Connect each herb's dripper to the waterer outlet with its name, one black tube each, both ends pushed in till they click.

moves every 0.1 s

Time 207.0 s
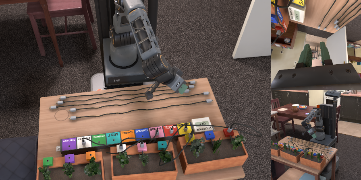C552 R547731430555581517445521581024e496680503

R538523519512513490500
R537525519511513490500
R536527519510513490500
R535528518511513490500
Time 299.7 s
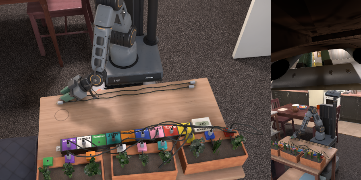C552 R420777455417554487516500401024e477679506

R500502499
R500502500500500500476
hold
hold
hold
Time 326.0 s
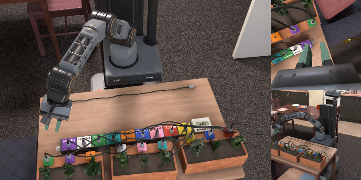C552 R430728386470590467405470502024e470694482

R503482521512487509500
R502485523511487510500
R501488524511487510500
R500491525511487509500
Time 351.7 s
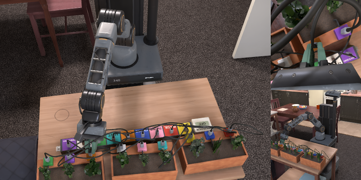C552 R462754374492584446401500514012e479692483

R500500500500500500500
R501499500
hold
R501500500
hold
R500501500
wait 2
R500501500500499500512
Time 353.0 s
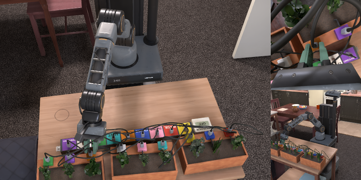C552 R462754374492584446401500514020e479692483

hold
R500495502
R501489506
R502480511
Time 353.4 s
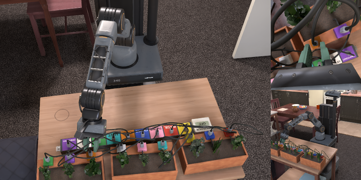C552 R462751376492584446401500514024e479691484

R502473516
R503468522
R503463527
R504459533
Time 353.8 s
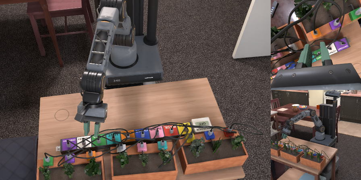C552 R463737385492584446401500514024e480684494

R505459538
R506463541
R506469542
R505477540
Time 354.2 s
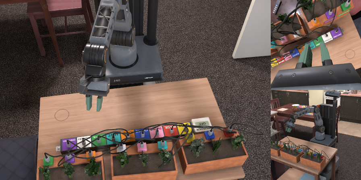C552 R465724400492584446401500514024e483677511

R505484535
R504491529
R503495522
R502497514
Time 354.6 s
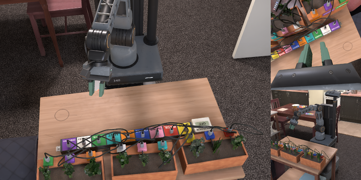C552 R467718413492584446401500514024e485674524

R501499506
hold
hold
hold
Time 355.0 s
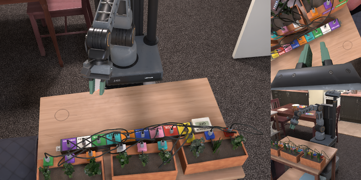C552 R467718414492584446401500514024e486674525

hold
R500500500
hold
hold
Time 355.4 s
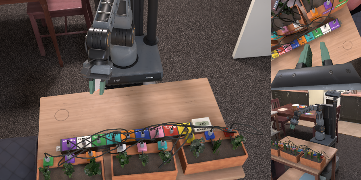C552 R468718414492584446401500514024e486674525

done
